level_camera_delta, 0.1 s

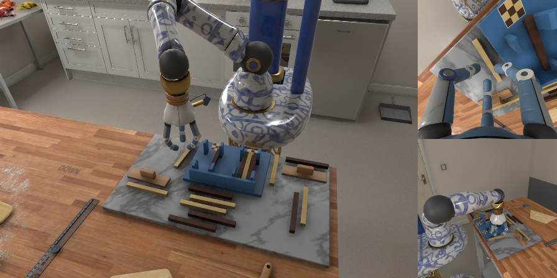R -92 563 683, 1 100 0, 8 0 -100, 29, tips 0 -23 147, 19 11 146, -20 11 146. Base. Camera 625, -2 63 78, 100 3 0

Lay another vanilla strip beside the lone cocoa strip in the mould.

R501513500500500500499t500500500i500500500m500500500 B500500500
